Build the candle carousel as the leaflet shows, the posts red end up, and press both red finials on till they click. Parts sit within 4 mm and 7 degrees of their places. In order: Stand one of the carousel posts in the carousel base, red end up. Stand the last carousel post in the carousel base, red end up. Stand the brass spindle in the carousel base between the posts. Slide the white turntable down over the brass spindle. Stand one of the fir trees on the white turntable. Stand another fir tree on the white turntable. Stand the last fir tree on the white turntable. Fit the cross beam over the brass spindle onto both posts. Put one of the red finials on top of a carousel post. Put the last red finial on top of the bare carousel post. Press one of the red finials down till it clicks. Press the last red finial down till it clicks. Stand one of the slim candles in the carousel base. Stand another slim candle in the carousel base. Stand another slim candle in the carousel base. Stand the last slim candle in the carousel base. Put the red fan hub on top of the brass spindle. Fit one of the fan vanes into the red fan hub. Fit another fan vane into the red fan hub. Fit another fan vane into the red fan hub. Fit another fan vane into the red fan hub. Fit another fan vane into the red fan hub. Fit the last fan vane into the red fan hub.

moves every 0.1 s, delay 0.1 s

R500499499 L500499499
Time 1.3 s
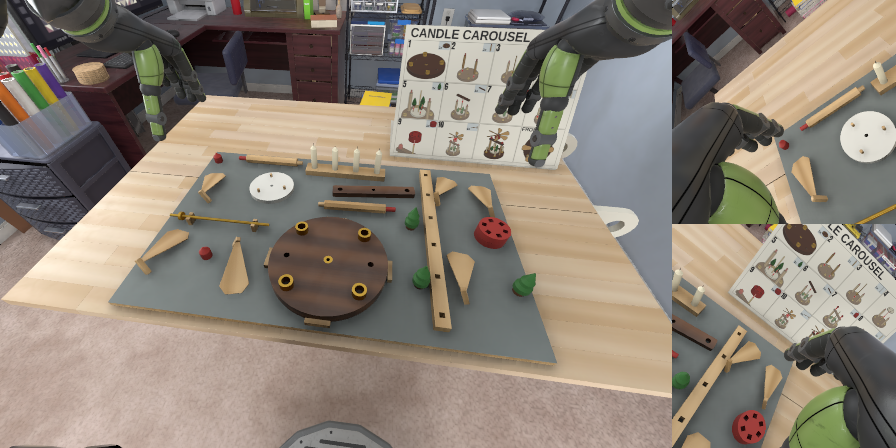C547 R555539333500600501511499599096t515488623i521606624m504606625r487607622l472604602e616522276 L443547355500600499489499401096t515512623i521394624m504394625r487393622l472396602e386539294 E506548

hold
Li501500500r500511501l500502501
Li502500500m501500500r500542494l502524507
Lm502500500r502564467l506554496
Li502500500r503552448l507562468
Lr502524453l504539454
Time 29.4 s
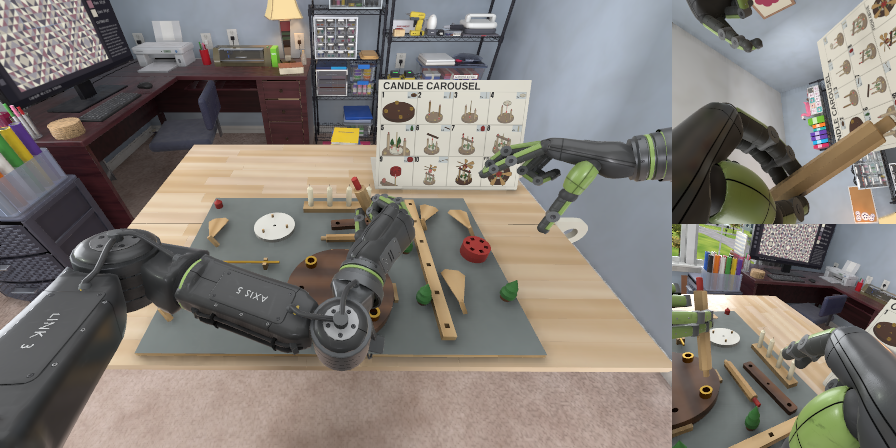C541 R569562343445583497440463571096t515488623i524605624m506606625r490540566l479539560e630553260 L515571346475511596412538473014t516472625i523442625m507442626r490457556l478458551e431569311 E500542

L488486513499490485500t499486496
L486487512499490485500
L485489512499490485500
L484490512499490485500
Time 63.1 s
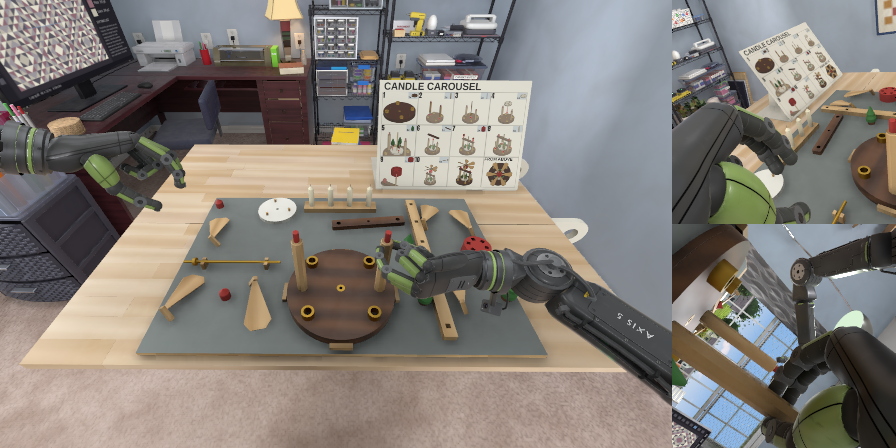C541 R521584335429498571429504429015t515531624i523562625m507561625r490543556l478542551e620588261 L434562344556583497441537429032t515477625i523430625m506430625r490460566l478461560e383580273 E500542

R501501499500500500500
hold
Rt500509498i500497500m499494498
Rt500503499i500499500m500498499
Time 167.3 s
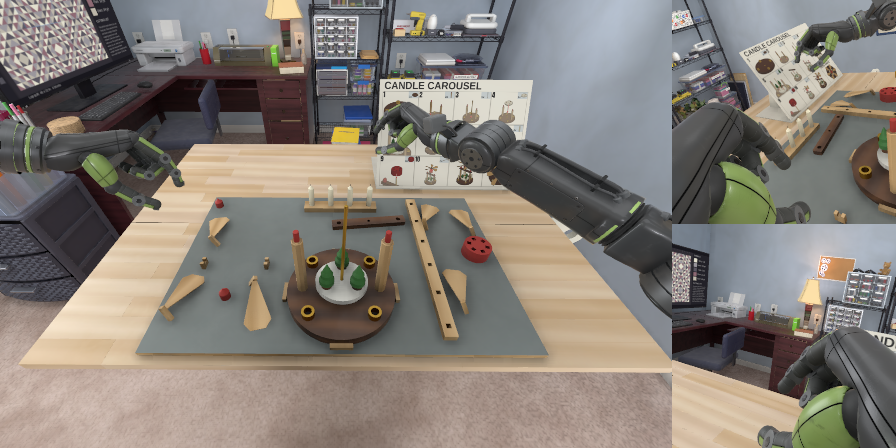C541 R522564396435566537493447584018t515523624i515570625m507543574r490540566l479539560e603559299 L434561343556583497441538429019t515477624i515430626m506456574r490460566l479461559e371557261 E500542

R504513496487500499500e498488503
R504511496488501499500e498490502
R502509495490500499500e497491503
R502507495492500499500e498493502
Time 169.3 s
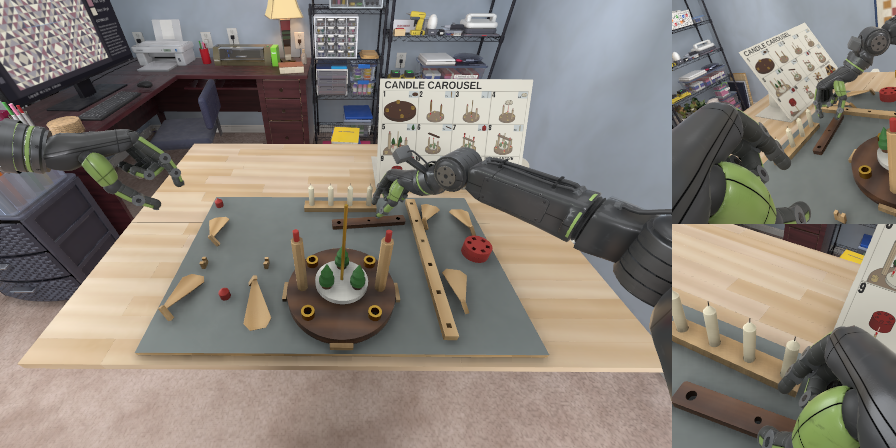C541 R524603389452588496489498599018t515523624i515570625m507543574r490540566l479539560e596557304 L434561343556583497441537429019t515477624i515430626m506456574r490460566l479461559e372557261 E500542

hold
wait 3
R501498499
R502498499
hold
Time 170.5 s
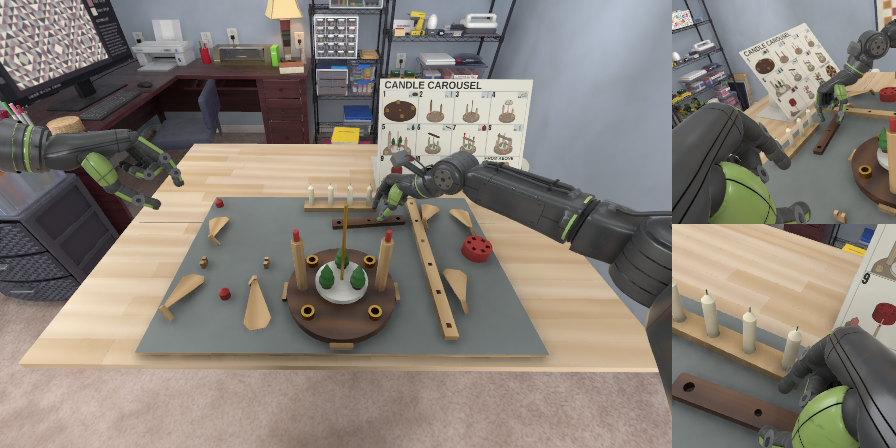C541 R523606388453588496489499599018t515523624i515570625m507543574r490540566l479539560e595558304 L434561343556583497441538429019t515477624i515430626m506456574r490460566l479461559e371557261 E500542

R493514498
R496507498
R499502498
Rt500504500i500496500
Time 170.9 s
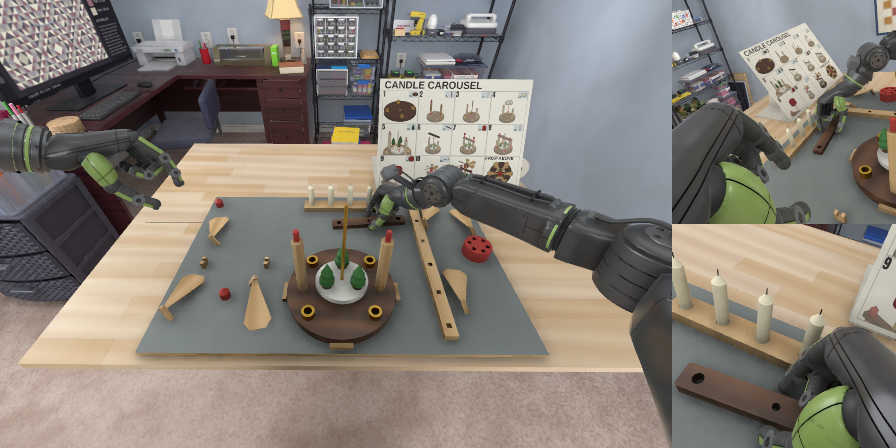C541 R520612388453588495489499599018t515524624i515570625m507543574r490540566l479539560e593561305 L434561343556583497441538429019t515477624i515430626m506456574r490460566l479461559e372557261 E500542

Rt500504500 L501499499
Rt500504500
Rt500505500i500496500
Rt500505500i500496500
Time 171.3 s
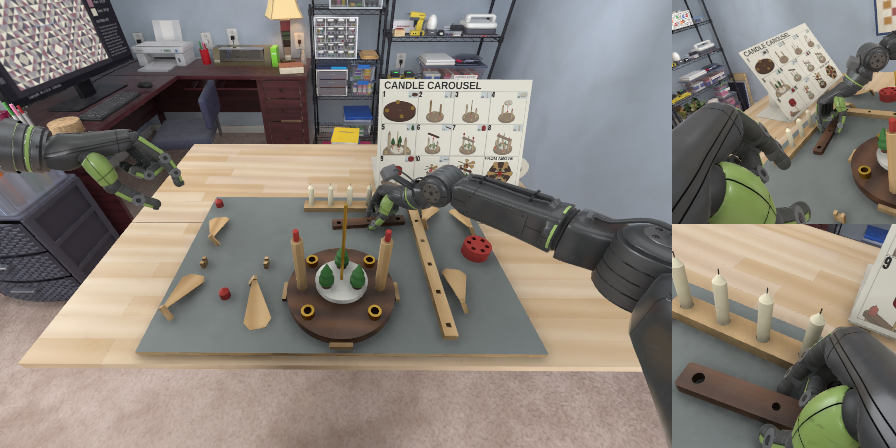C541 R520612388453588495489499599015t515525624i515567625m507543574r490540566l479539560e592561305 L434561344556583497441538429019t515477624i515430626m506456574r490460566l479461559e371557262 E500542

Rt500506500i500496500
Rt500507499i501495500
Rt500508499i500501500
Rt500507498i500496499
Rt501514497i502490497m500501498r500500498l500500498
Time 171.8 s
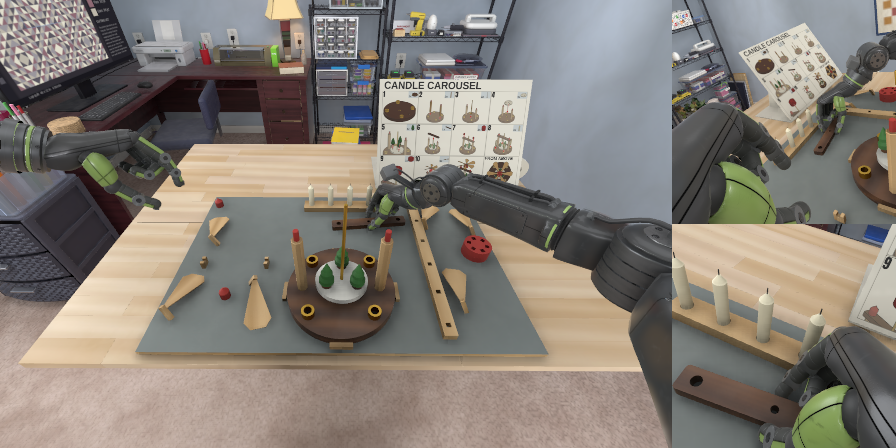C541 R520612388453588495489500599013t515526625i515565626m507543574r490540566l479539560e592561306 L434561344556583497441538429019t515477624i515430626m506456574r490460566l479461559e371557262 E500542

Rt501519494i502483494m500500497r500500497
Rt501520494i503483494m500500497l501500497
Rm500500497r500500497
Rm500500497r500500497l501501497
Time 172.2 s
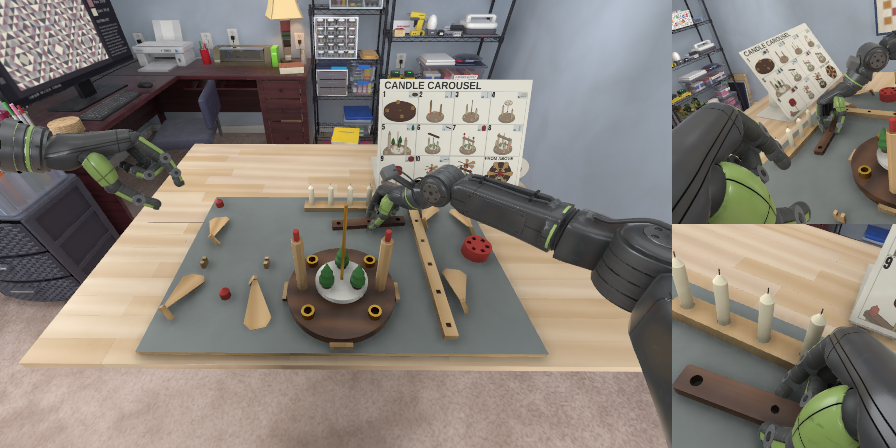C541 R520612388453588495489500599011t515527625i515562625m507543571r490540563l479539557e592561306 L434561344556583497441538429019t515477624i515430626m506456574r490460566l479461559e372557262 E500542

Ri502485495m500500497
Rm500500497r500500497l500500498
Rm500500497l500500498
R501496500m500500497r500501497l500500498
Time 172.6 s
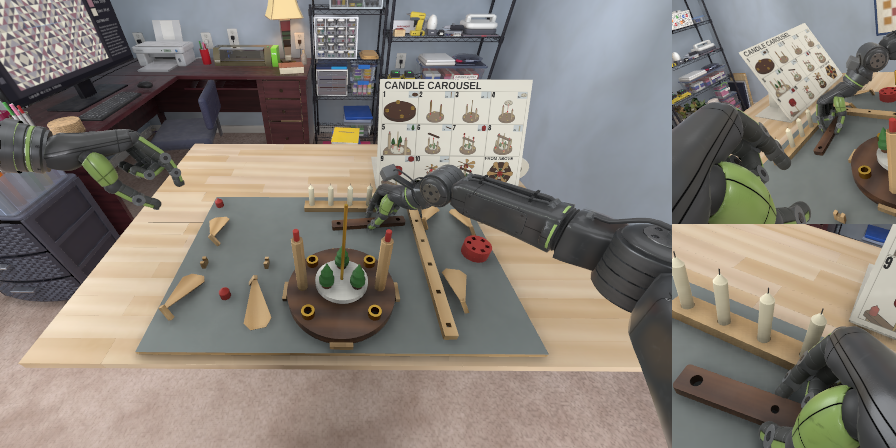C541 R520612388453588495489500599011t515527625i515562625m507544567r490540560l479540554e592561306 L434561344556583497441538429019t515477624i515430626m506456574r490460566l479461559e372557262 E500542

R501486500
R500475498t501516496i502487496m500501497r500501498l500501498
R499469493500501500500t501511498i501492498r499501498e505482499
R498463489t501509498i501493498e505478500
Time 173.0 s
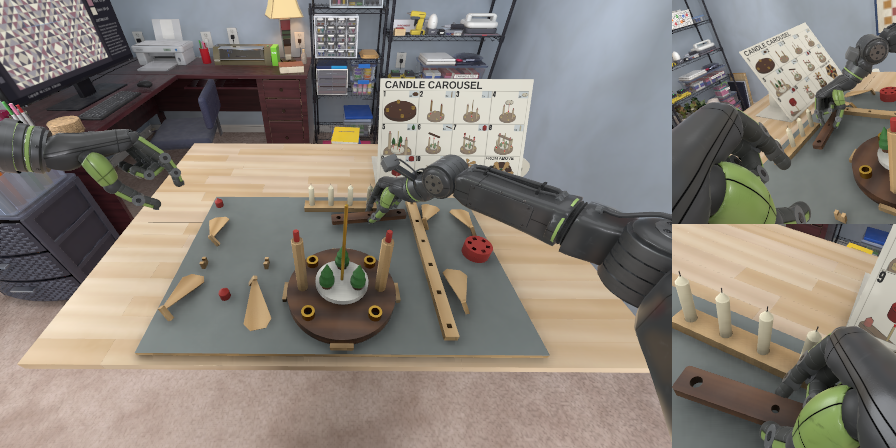C541 R520605387453588495489500599011t515528624i515563625m507544564r490541557l479541552e593559305 L434561343556583497441537429019t515477624i515430626m506456574r490460566l479461559e372557261 E500542

R496457485500501500500r499501499
R495454482500502500500r500501500l500501500
R494451482500502500500t501510498i501491498
R495453481t502511497i502489497
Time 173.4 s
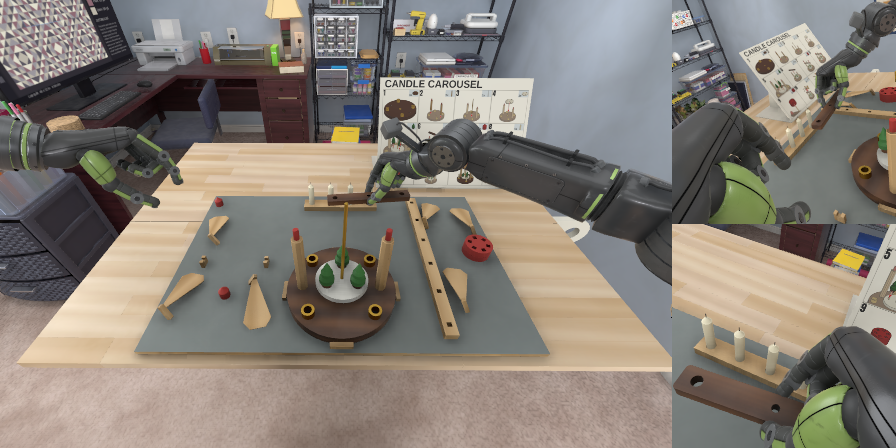C541 R518586381453588497492499600012t515528625i515564625m507545563r490542556l478542551e597548304 L434560343556583498441538429019t515477624i515430626m506456574r490460566l479461559e372557261 E500542

R494453480500501500500t502513497i502487497e503475496
R492456476500502500500t501515496i502485495r500501499e503475495
R491461469500502500500t501513497i502487496e505479493
R489468463499502501500t501514496i502486495e504481493
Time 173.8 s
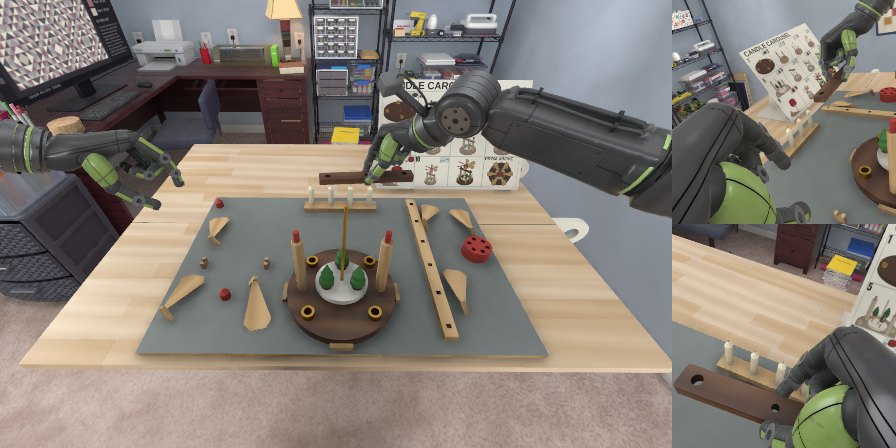C541 R514568371453589498495499600011t515528625i515564625m507544563r490543556l478542551e599538301 L434561343556583497441538429019t515477624i515430626m506456574r490460566l479461559e372557261 E500542

R487472459t501516495i502485495
R486475457500501500500t502518494i503483494
R486476457500502500500
R487481460
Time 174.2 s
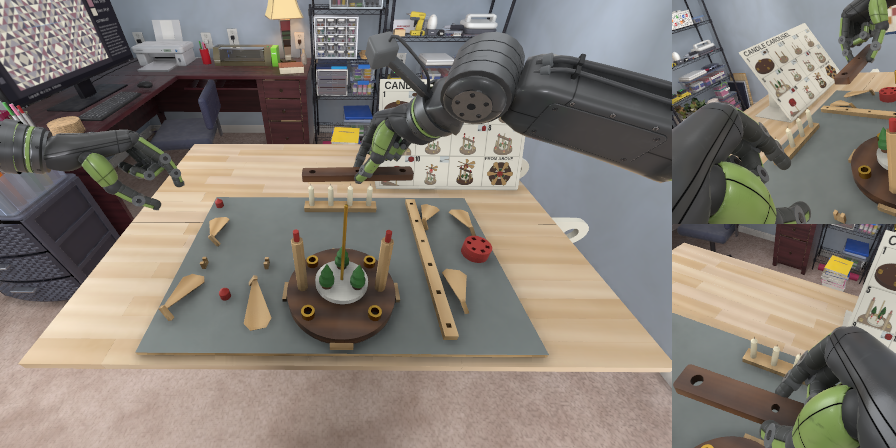C541 R509556353453588500498499600011t515528624i515563625m507544563r490543556l478542551e601530298 L434561343556583497441538429019t515477624i515430626m506456574r490460566l479461559e371557261 E500542

R488491463499501500500t501518495e498488497
R492501472e498492498
R496510484t501512497i502488497l500500499
R499511494t501511497i501490497
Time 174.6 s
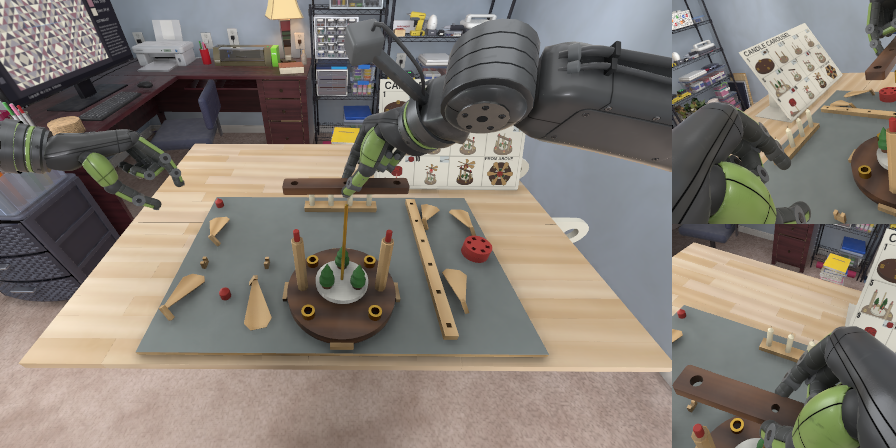C541 R504554340453588500500499600011t515528624i515563625m507544563r490543556l478542551e601525296 L434561344556583497441538429019t515477624i515430626m506456574r490460566l479461559e372557262 E500542

Rt501508498i501492498
Rl501500500
Rr500500501l501500501
hold
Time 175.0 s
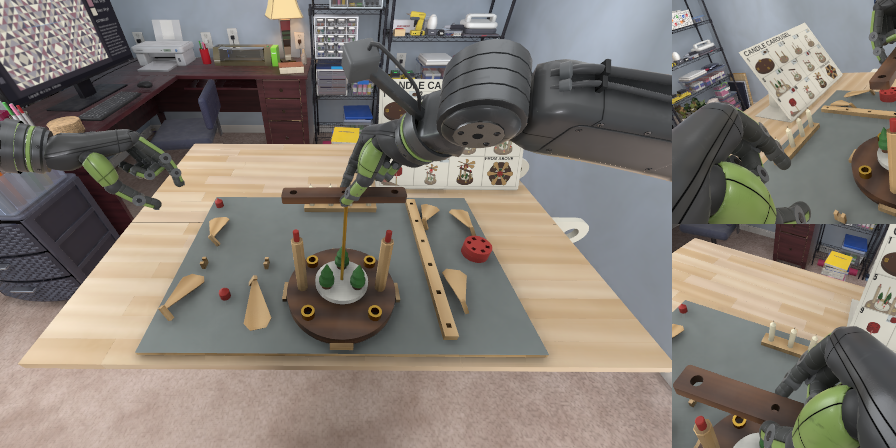C541 R504556339453588500500500600012t515528624i515564625m507544563r490543556l478542551e601526296 L434561344556583497441537429019t515477624i515430626m506456574r490460566l479461559e372557262 E500542

R502501498501501500500
R505505498502502500500
R505506498502501501500
R503504498
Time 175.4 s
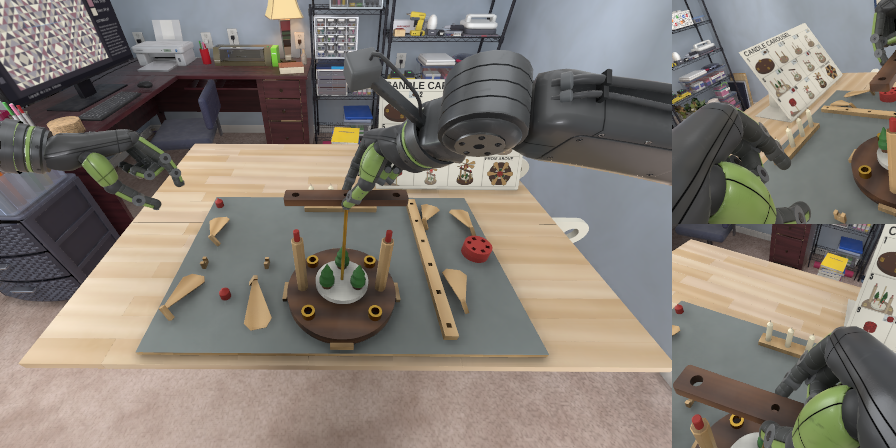C541 R505558339453588502501498600012t515528624i515564625m507544563r490543557l478542551e602527296 L434561344556583497441538429019t515477624i515430626m506456574r490460566l479461559e372557262 E500542

R501502498
R501502498
R501503499
R501504499
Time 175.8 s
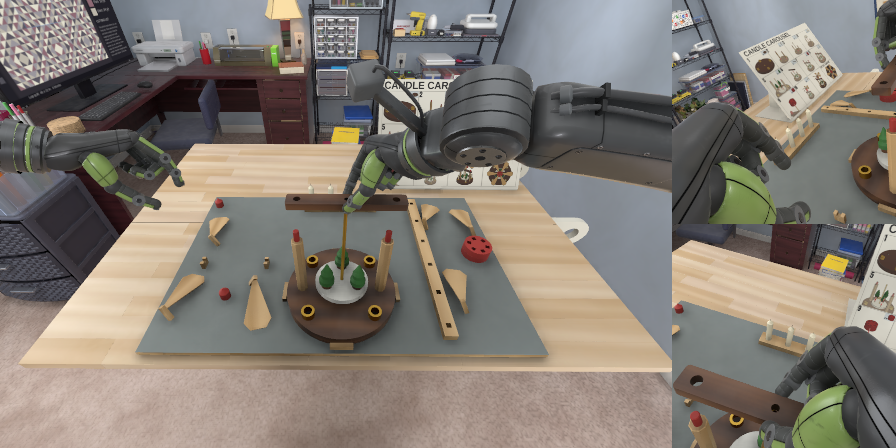C541 R505560339452588502501498600012t515528624i515564625m507544563r490543557l478542551e603528296 L434561344556583497441538429019t515477624i515430626m506456574r490460566l479461559e372557262 E500542

R501503499
R501501499
hold
hold
R500504496
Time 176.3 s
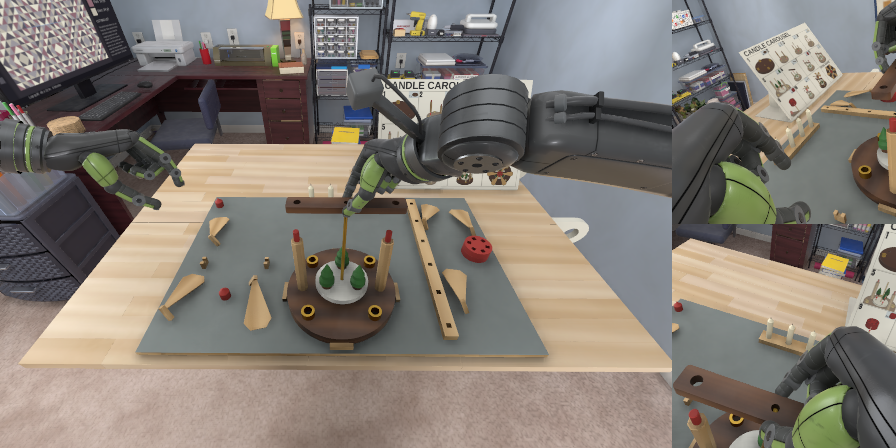C541 R505561339452588502501498600012t515528624i515564625m507544563r490543557l478542551e603529296 L434561344556583497441538429019t515477624i515430626m506456574r490460566l479461559e372557262 E500542

R499509494501501500500
R499512494
R499511494
R499511494500500499500
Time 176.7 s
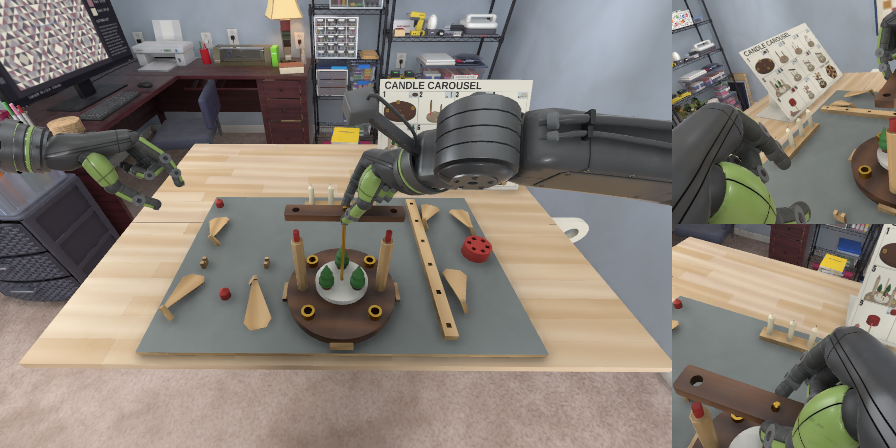C541 R504565337452588504502497600012t515528624i515564625m507544563r490543557l478542551e603530297 L434561344556583497441538429019t515477624i515430626m506456574r490460566l479461559e372557262 E500542

R500510495e498502502
R500505496e499498500
Re500499500
R501499499
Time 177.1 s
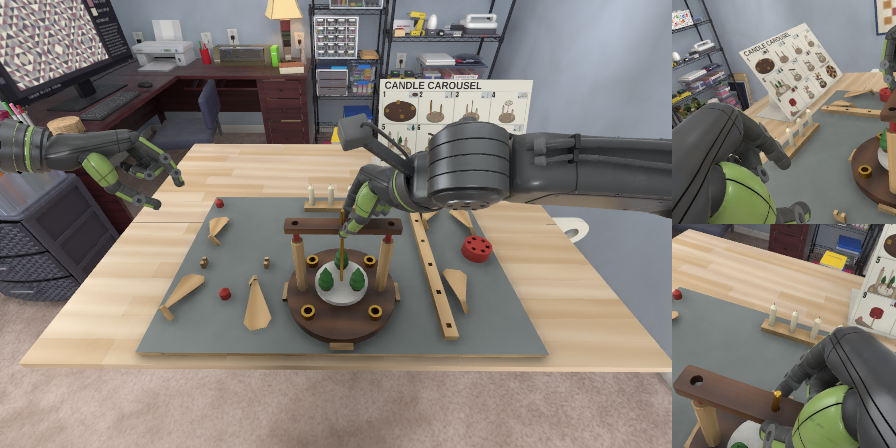C541 R503569336453588504502497600012t515528624i515564625m507544563r490543557l478542551e602531297 L434561344556583497441538429019t515477624i515430626m506456574r490460566l479461559e372557262 E500542

hold
hold
hold
R501501499
R501503499500499501500
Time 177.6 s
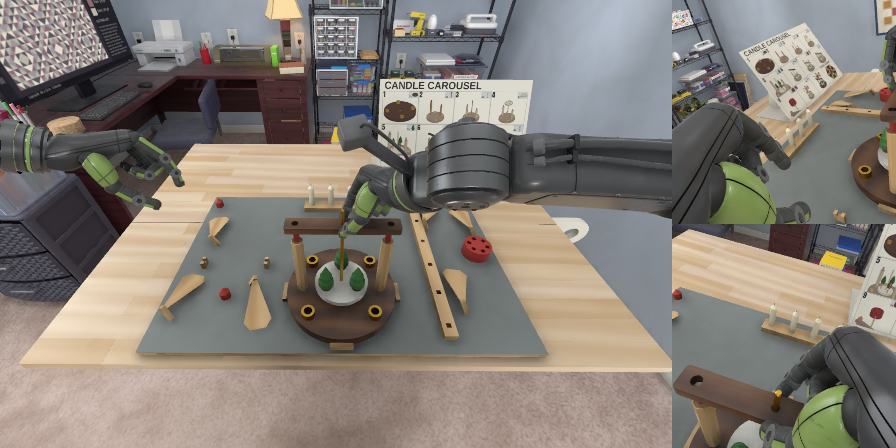C541 R503569336453588504502497600012t515528624i515564625m507544563r490543557l478542551e602531298 L434561344556583497441538429019t515477624i515430626m506456574r490460566l479461559e372557262 E500542

R501504499
R502503499
R502504499
R501505499
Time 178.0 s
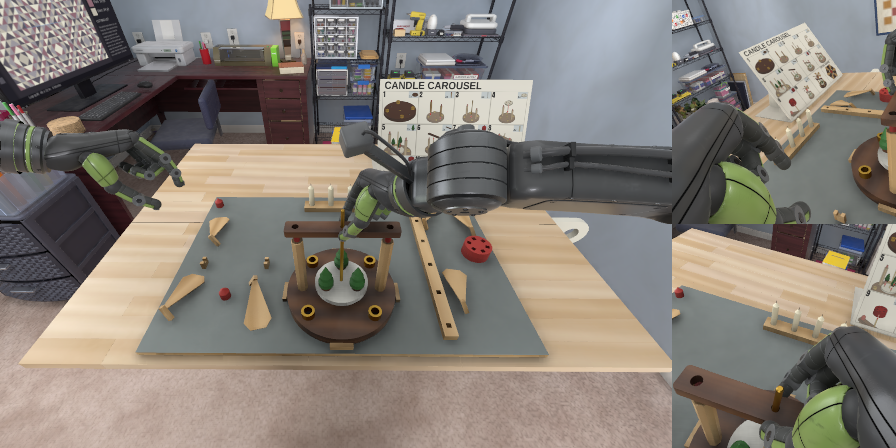C541 R503571336453588503501497600012t515528624i515564625m507544563r490543557l478542551e603533298 L434561344556583497441537429019t515477624i515430626m506456574r490460566l479461559e372557262 E500542

R501506499
R501506499
R501506499
R501506499
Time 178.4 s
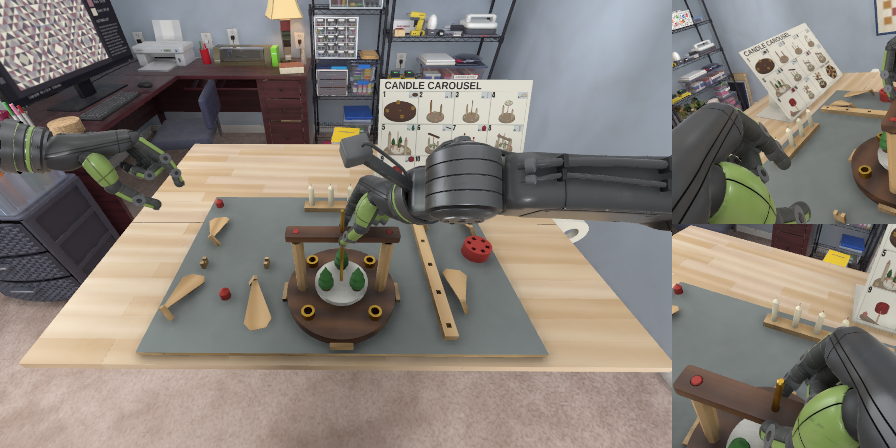C541 R503574336453588503501497600012t515528624i515564625m507544563r490543557l478542551e603535298 L434561344556583497441538429019t515477624i515430626m506456574r490460566l479461559e372557262 E500542

hold
hold
R501500499
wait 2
Ri501490497m500500501
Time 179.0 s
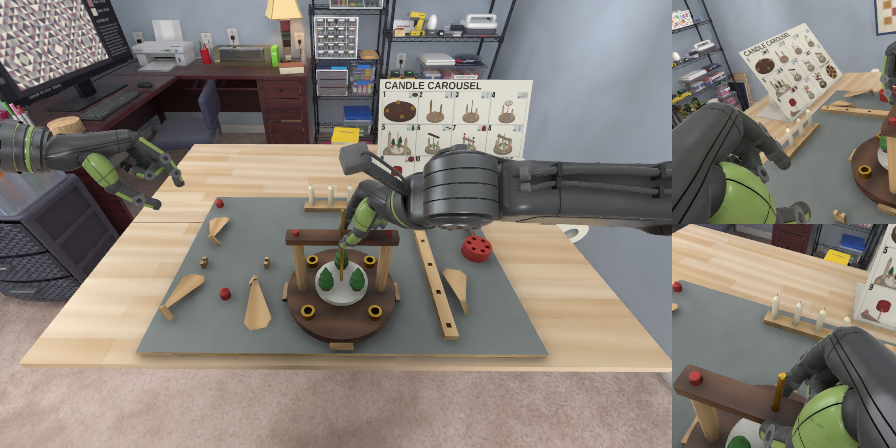C541 R503575336453588503501497600012t516527624i515564625m507544563r490543557l478542551e603536298 L434561344556583497441538429019t515477624i515430626m506456574r490460566l479461559e372557262 E500542

Rt500504500i501495499
Rt500501500i501500500m500500499
Rt500498500i500503500m500500499
Rt500496499i500505500
Rt500496500
Rt500497500i500504500m500500502r500500501l500500501
Rt500499500m500499506r500500503l500498504
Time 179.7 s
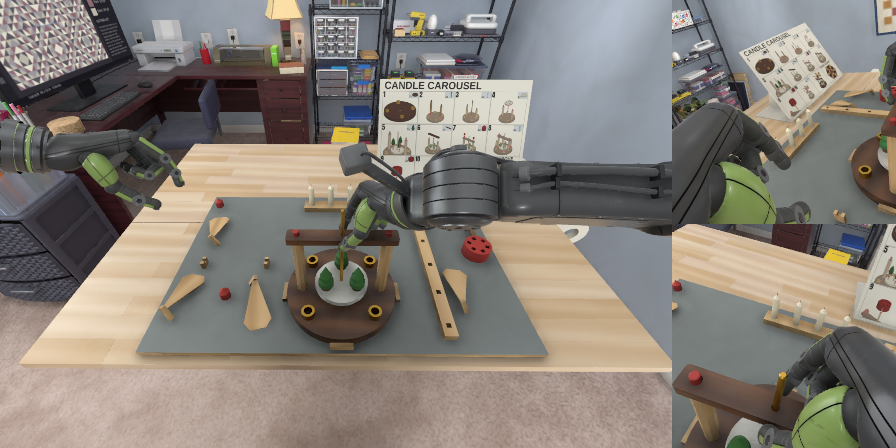C541 R503576336453588503501497600018t515524624i516568625m507544562r490543557l478542551e603536298 L434561344556583497441538429019t515477624i515430626m506456574r490460566l479461559e372557262 E500542

Rm499499508r500498505l500499503
Rm499499507r500499503l501498505
Rm499500506r500497504l500500503
Rm500500502r500498504l500500502
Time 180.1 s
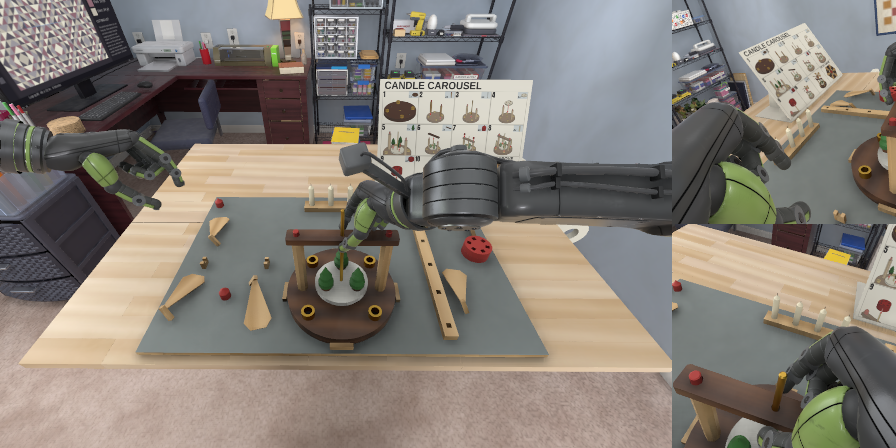C541 R503576336453588503501497600019t515523624i515571625m506543570r490542561l478540555e603536298 L434561344556583497441538429019t515477624i515430626m506456574r490460566l479461559e372557262 E500542

Rm500500502l500500502
Rm500501502r500500502
R505493498r500501502 L504507497499499502500
R510483499 L507521494498497506500
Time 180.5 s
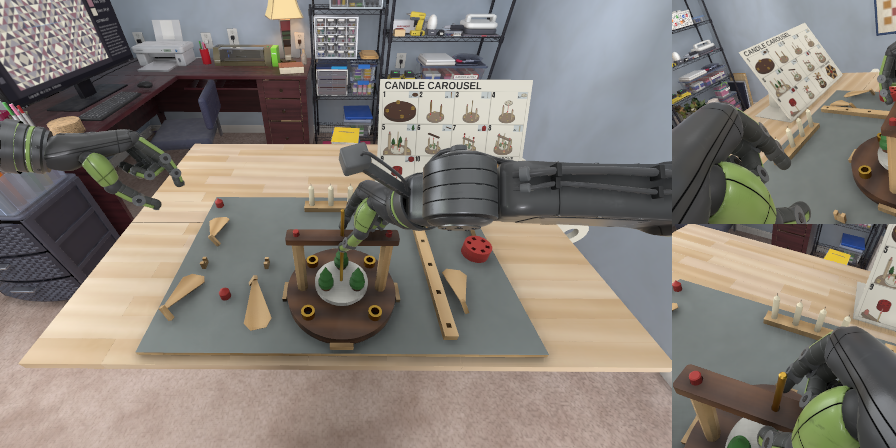C541 R503576336453588503501497600019t515523624i516571625m506543573r490540565l478540558e603536298 L434561344556583497441538429019t515477624i515430626m506456574r490460566l479461559e372557262 E500542

R519478500501498500500r500500501l500499501 L511535492496495510500
R529480501503494501500e526497475 L513544490495493513500
R539486502505490501500 L515548489495493514500
R546490503507487501500l501500500 L515549490495493514500
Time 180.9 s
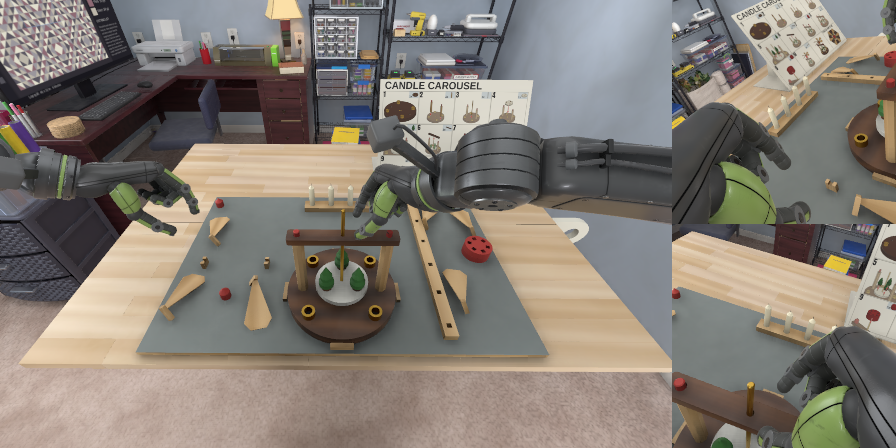C541 R511568337452588503497495600020t515523624i516571625m506544574r490540566l478539559e610534291 L438576341544590496442525423019t515477624i515430626m506456574r490460566l479461559e371557259 E500542

R550492504508485502500 L514548491495493514500
R550493505508484502500 L513545491495493513500
R550493505508484502500 L511538492496494510500
R550493505508484502500 L507527494497496508500
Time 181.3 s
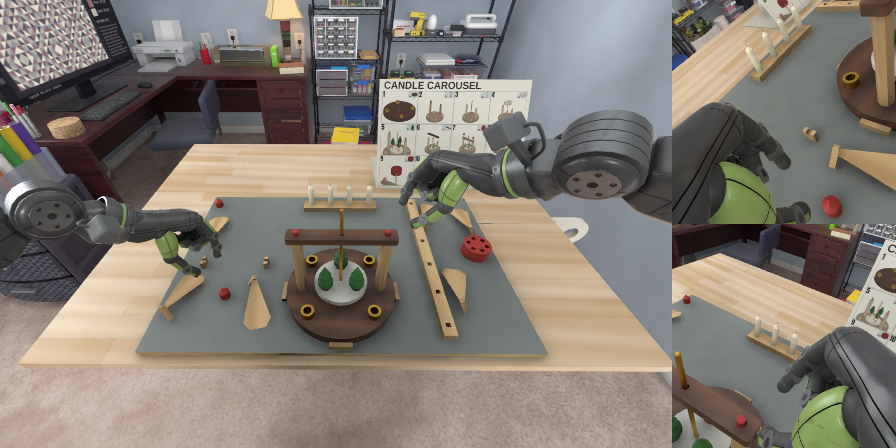C541 R531564339449586502476484596020t515523624i516571625m506544574r490540566l479539559e625541273 L442598337525596492447507416019t515477624i515430626m506456574r490460566l479461559e371560260 E500542

R550492505508484502500 L504516496498498505500
R549493504508484501500 L502506498
R547494504508485501500
R543494503507486502500
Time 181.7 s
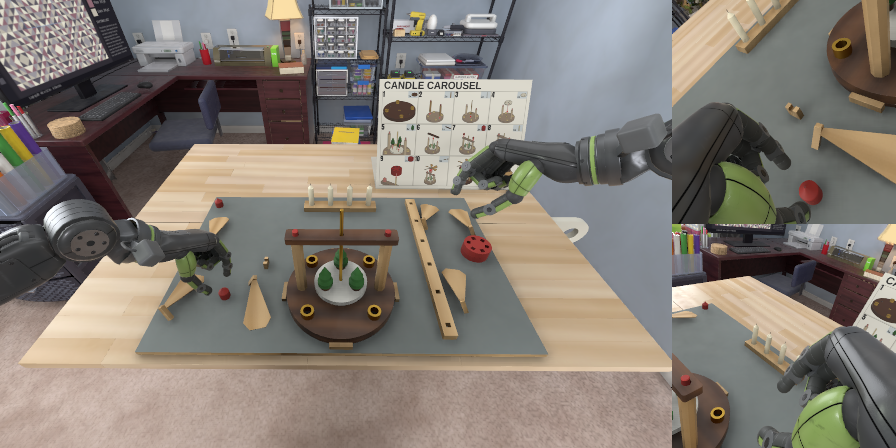C541 R553561342446584500455472585020t515523624i516571625m506544574r490540566l479539559e631547260 L444606335518598490450500413019t515477624i515430626m506456574r490460566l479461559e372562262 E500542

R536494502506488502500e500501498
R526495502505491501500e499498502
R515497501503494500500
hold
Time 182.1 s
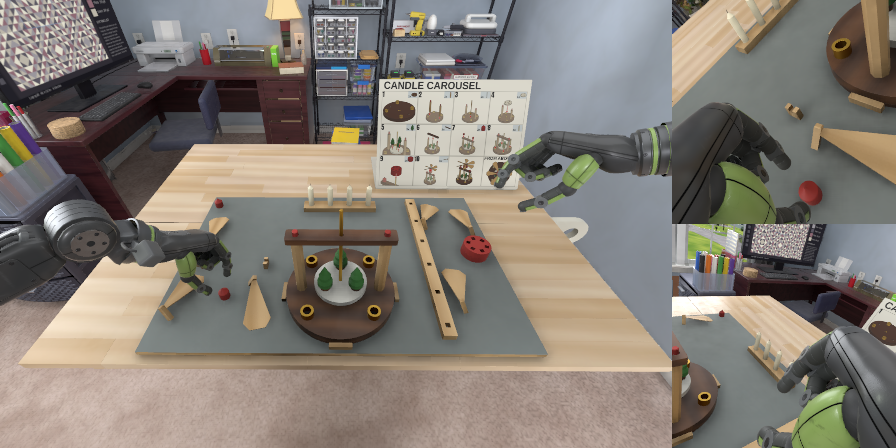C541 R569559343444583498442463573020t515523624i516571625m506544574r490540566l479539559e631548258 L444606335518598490450500413019t515477624i515430626m506456574r490460566l479461559e372562262 E500542

hold
hold
hold
R500498499
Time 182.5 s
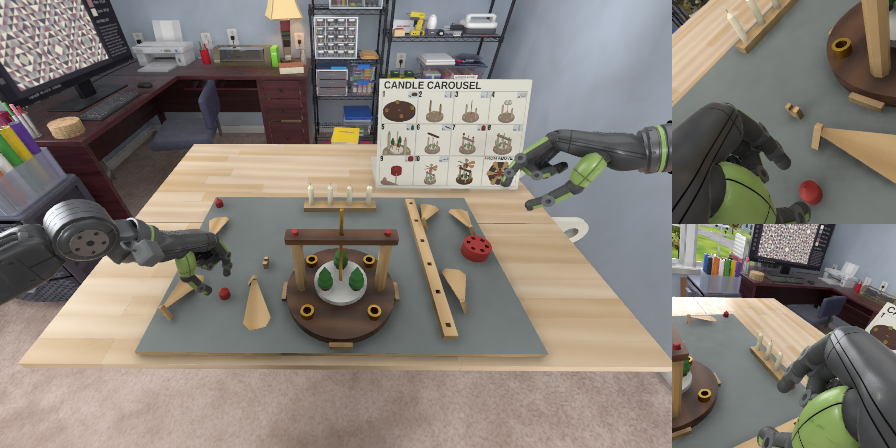C541 R571559344444583497441463571020t515523624i516571625m506544574r490540566l479539559e631548259 L444606335518598490450500413019t515477624i515430626m506456574r490460566l479461559e372562262 E500542

hold
R500499499 L500500499
hold
hold
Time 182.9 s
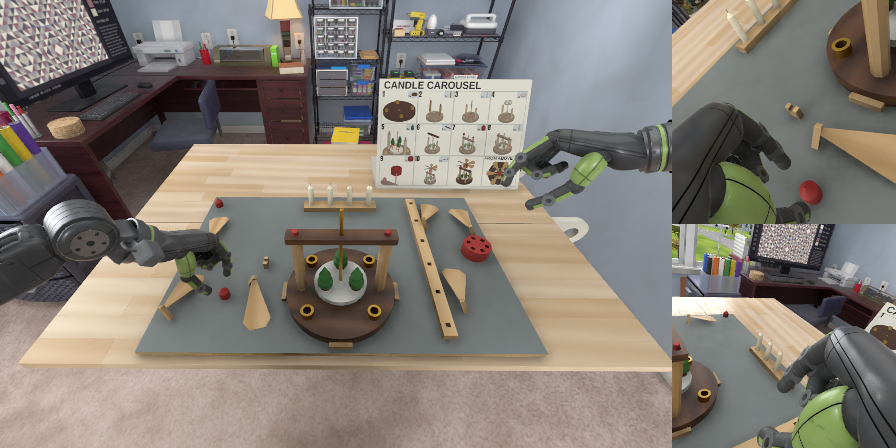C541 R571559344444583497440463571020t515523624i516571625m506544574r490540566l479539559e631547259 L444606335518598490450500413019t515477624i515430626m506456574r490460566l479461559e372562262 E500542

hold
L501507497
L503516495e500501499
L503518496
L503515497
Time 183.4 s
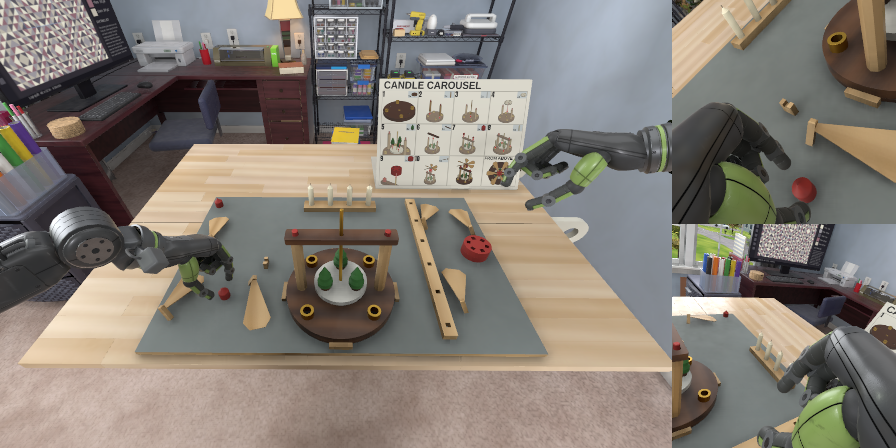C541 R571559344444583497441463571020t515523624i516571625m506544574r490540566l479539559e631548259 L445610334518598489450500414019t515477624i515430626m506456574r490460566l479461559e372563262 E500542

L502509498
hold
Lt500499500
Lt500495500i500505500
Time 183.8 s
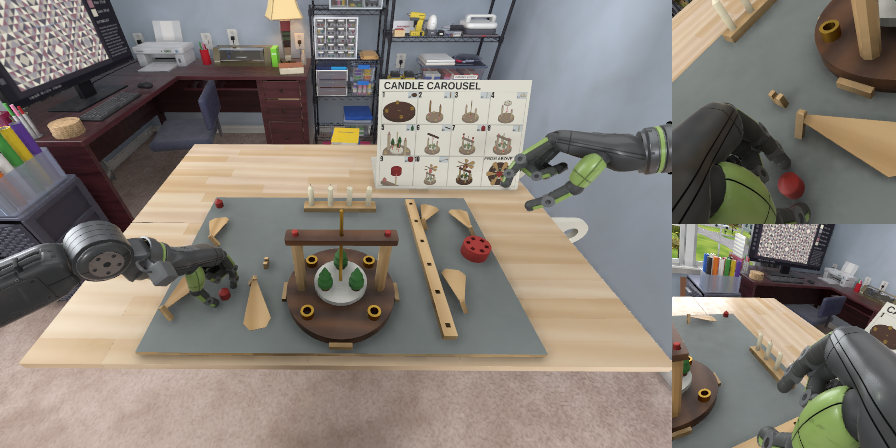C541 R571559344444583497441463571020t515523624i516571625m506544574r490540566l479539559e631548259 L446614334518598490450500413019t515477624i515430626m506456574r490460566l479461559e372564262 E500542

hold
Li500505500
Lt500494500i500506500
Lt500494500i500505500
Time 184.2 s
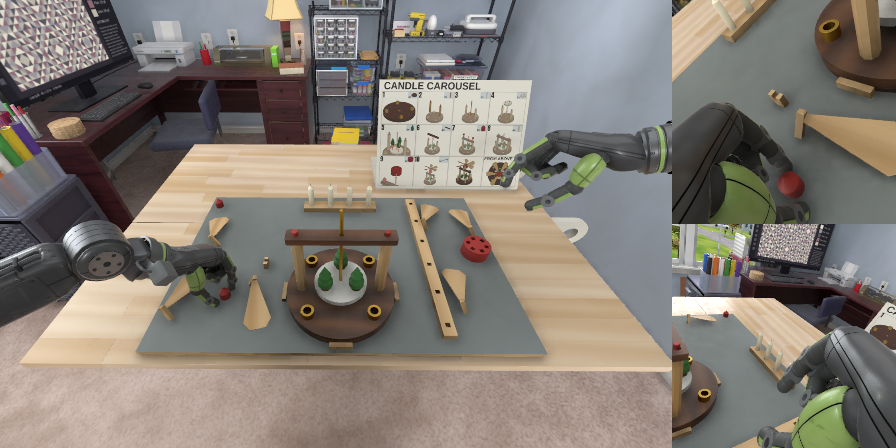C541 R571559344444583497441463571020t515523624i516571625m506544574r490540566l479539559e631548259 L446614334518598489450500413015t515476625i516435626m506456574r490460566l479461559e372564263 E500542

Lt499493500i500506500
Lt500491499i501506500
Lt500490499i501506500
Lt500489499i501506500
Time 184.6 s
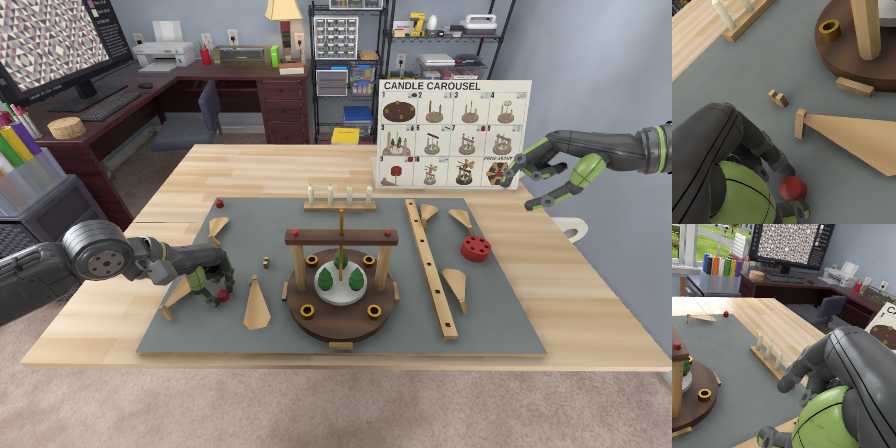C541 R571559344444583497441463571020t515523624i516571625m506544574r490540566l479539559e631548259 L446614334518598489450500413010t515474626i516441626m506456574r490460566l479461559e372564263 E500542

Lt500492498i500505498m500500499
Lt500486496i501510496m500500497r500500498l500500498
Lt501481494i502515493r500500497
Lm500500497l501500497
